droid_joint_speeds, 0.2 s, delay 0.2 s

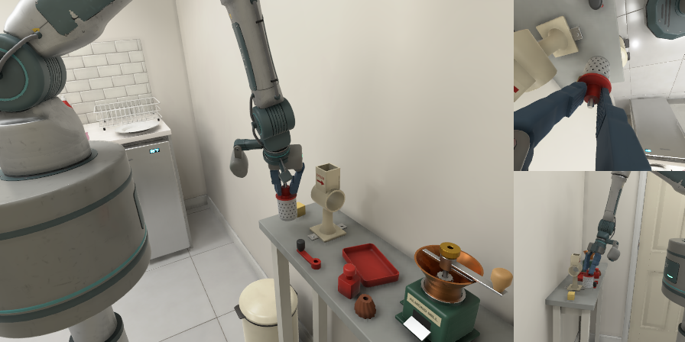R joints 21 52 117 85 24 -154, 529 -84 135, 28 33 -90, -77 63 -1, 22. Torso joints 436. Camera 82 -718 520, 47 79 -39, 84 -54 -8

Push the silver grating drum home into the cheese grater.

[-0.03, -0.02, -0.02, -0.16, -0.03, 0.15, 1.00, 0.000]
